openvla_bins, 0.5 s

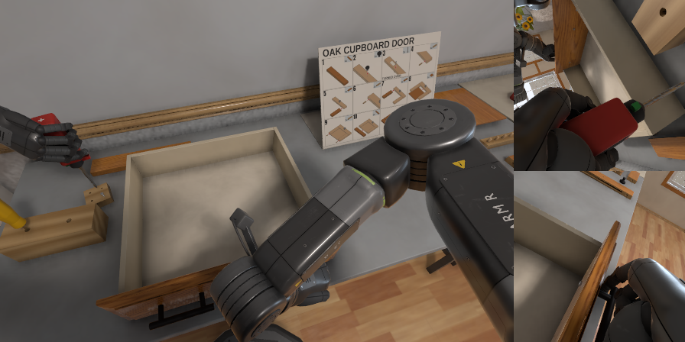R 76 200 494, -5 45 89, 96 -23 17, 57, tips 15 -5 124, 15 90 125, 7 45 63, -11 43 56, -22 42 51. L -399 -67 548, 48 -16 86, -68 -69 25, 15, tips 21 -32 123, 24 -74 126, 5 -49 112, -10 -37 102, -21 -40 100. Base. Head 5 48. Camera 583, 0 -64 -77

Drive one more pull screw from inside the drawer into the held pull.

128 128 128 128 128 128 112 128 128 128 128 128 128 128 128 128 128 128 128 128 128 128 129 139 139 128 128 128 2 128 128 128 128 128 128 128 128 128 128 128 128 128 128 128 128 128 128 128 128
